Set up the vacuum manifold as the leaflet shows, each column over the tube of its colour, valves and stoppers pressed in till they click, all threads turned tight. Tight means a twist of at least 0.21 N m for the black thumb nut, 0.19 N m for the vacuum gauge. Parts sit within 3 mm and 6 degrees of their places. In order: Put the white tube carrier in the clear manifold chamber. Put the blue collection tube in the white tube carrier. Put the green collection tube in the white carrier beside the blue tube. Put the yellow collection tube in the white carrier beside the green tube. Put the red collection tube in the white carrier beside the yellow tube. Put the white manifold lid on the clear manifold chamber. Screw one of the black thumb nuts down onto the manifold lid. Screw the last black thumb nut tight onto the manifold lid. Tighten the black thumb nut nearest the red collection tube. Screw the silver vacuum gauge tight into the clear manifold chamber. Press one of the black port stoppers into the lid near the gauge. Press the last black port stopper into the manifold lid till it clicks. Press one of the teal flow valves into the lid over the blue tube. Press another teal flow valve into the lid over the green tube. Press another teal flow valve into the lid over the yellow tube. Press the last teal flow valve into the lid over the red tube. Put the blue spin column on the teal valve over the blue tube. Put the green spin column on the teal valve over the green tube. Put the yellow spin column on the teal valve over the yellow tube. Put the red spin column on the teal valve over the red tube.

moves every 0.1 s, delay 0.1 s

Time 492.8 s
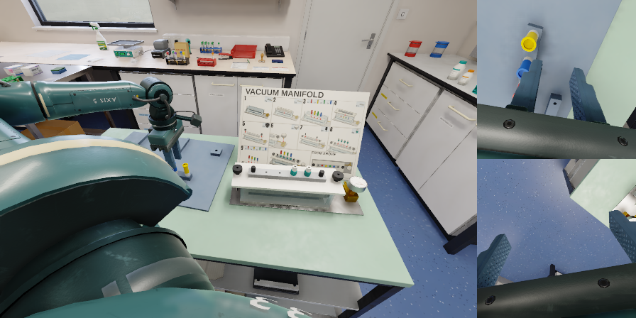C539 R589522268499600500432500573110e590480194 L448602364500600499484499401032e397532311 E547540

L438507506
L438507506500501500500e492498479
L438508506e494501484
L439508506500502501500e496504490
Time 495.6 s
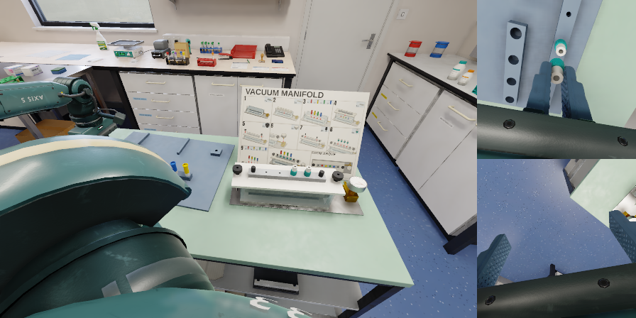C539 R589522268499600500432500573110e590480194 L404600369499600500480500402013e392528296 E547540

L555493495499498500500
L554494495e504500512
L554493494500499499500e504503513
L554492495500499499500e506506518
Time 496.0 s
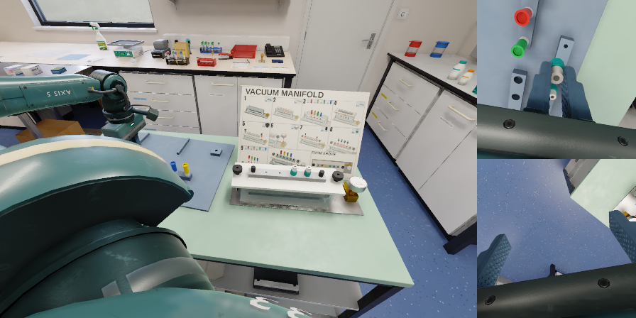C539 R589522268499600500432500573110e590480194 L425597367499600499482499402013e393527300 E547540

L555493495500499499500
L554493495500498500500
L554493495
L554493495500499499500
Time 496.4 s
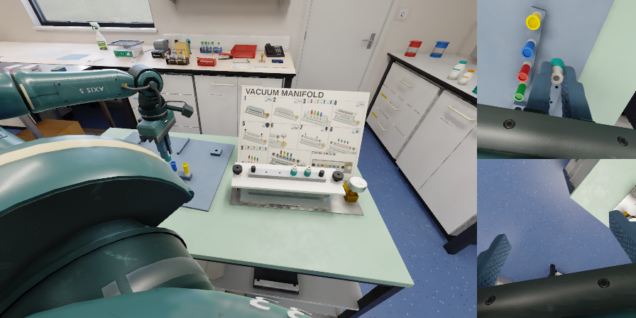C539 R589522268499600500432500573110e590480194 L453594364499600500484499401013e399531313 E547540

L554493495500499499500
L554493495500499500500
L554493495500498500500
L554493495
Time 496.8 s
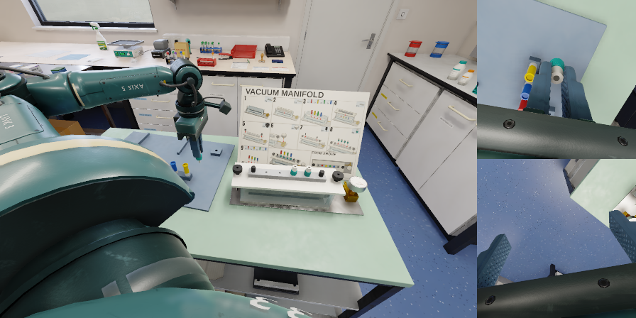C539 R589522268499600500432500573110e590480194 L477591361499600500486500401013e410537328 E547540

L554492495500499499500
L554493495500499500500
L554494495500499500500e549515530
L554496495500498500500
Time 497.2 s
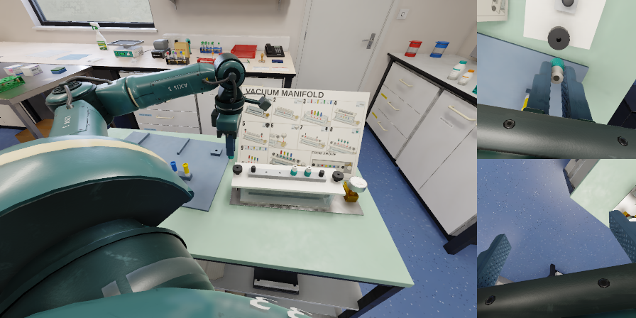C539 R589522268499600500432500573110e590480194 L498588359499600499488499401013e424544340 E547540

L554499495
L554506494500499499500
L549512495
L538514497501499499500
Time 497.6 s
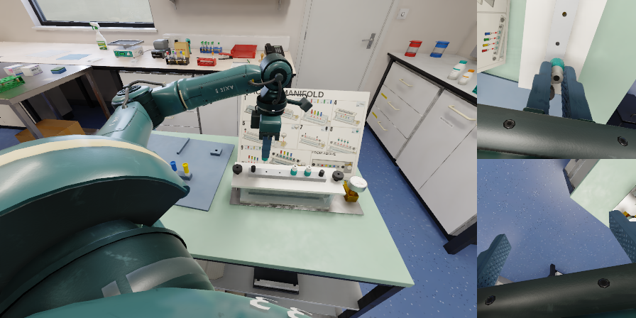C539 R589521268499600500432500573110e590480194 L522589357499600499490499400013e446549349 E547540

L526514498
L513508499
L503503499500500500500
hold
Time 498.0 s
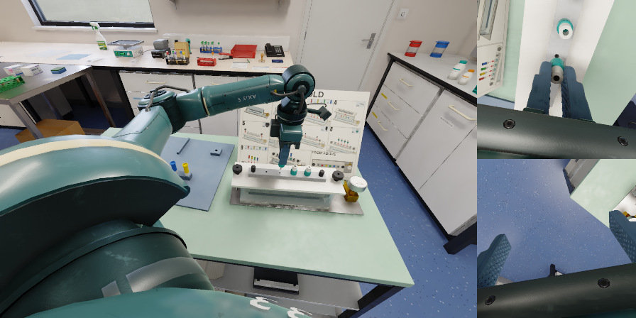C539 R589521268499600500432500573110e590480194 L532593356500600500491500400013e458552351 E547540

L499500500
hold
hold
L500504500
L500507501
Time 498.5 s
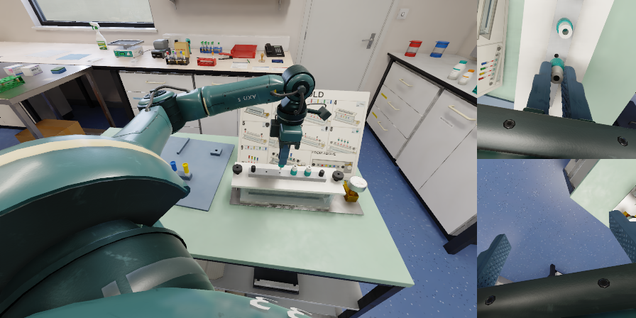C539 R589521268499600500432500573110e590480194 L531594356500600499491499400013e458552351 E547540

L500508501
L500506500
L500505500
L500504500
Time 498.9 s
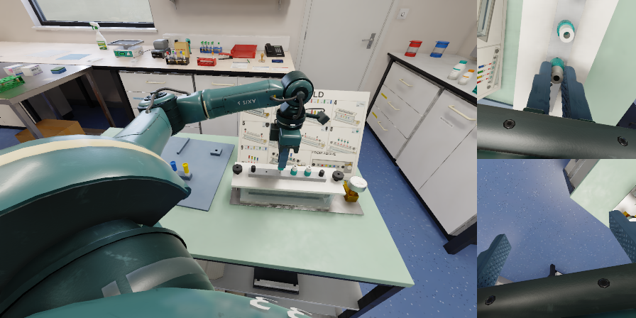C539 R589521268499600500432500573110e590480194 L531597356500600499491499400013e458553351 E547540

L500503500
hold
hold
hold
L500504500
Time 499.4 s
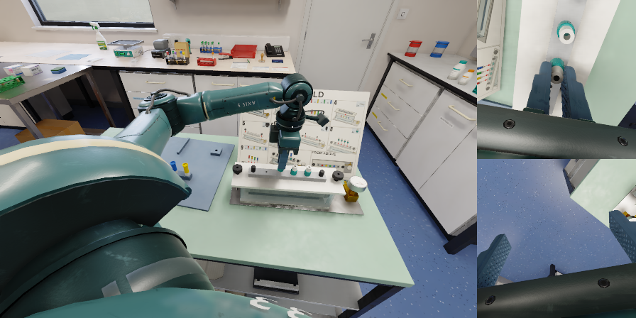C539 R589521268499600500432500573110e590480194 L531598356500600499491499400013e457554351 E547540

L500507500
L500510500
L500511500
L500512500
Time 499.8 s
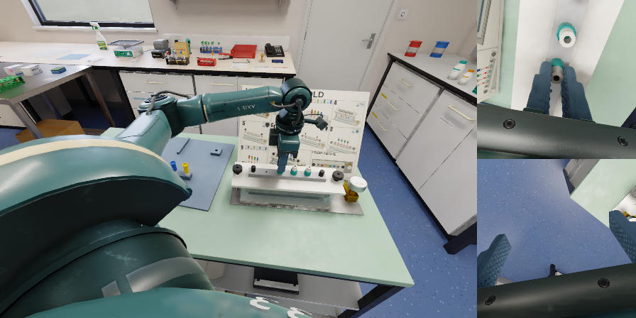C539 R589521268499600500432500573110e591480195 L532600356500600500491500400013e457555351 E547540

L500516500
L500517501
L500515501
L500510501
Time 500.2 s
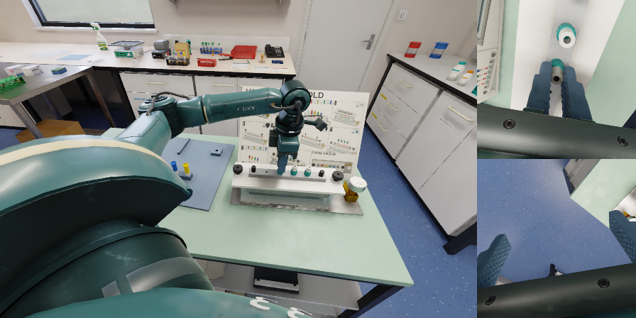C539 R589521268499600500432500573110e591480195 L532601357500600500491500400013e457555351 E547540

L500505501
L500500501
L500496501
hold
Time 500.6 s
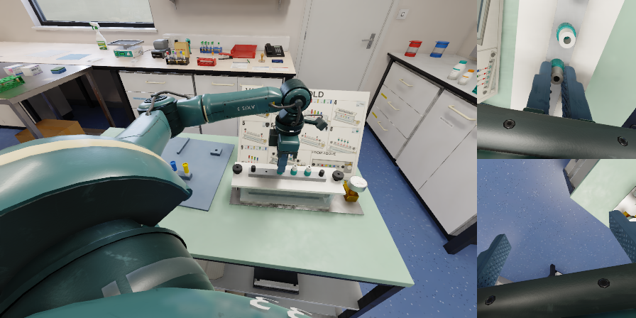C539 R589521268499600500432500573110e590480194 L531600356500600499491499400013e457555350 E547540

hold
hold
hold
L500495501500500500519
hold
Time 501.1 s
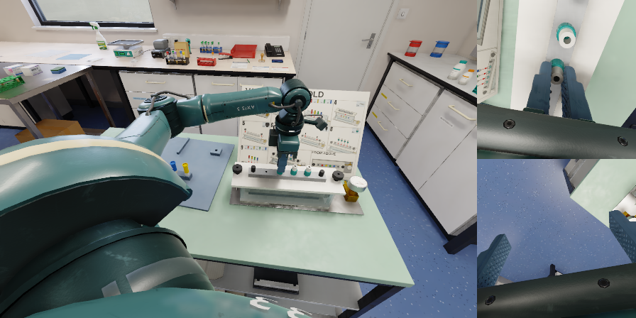C539 R589521268499600500432500573110e590480194 L531600356500600499491499400019e457555350 E547540

hold
hold
L500499499
L499490499
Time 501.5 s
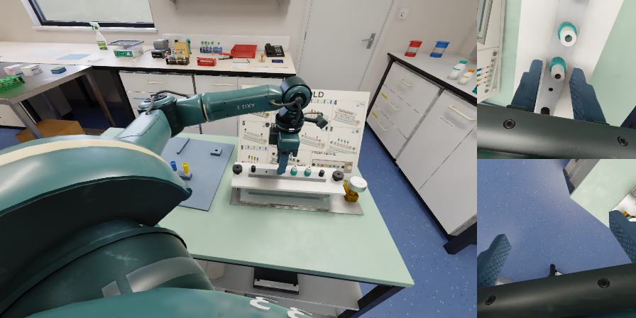C539 R589521268499600500432500573110e590480194 L531599356500600499491499400032e457554350 E547540

L494481500
L474484503
L451492505500501500500
L439501505500502500500
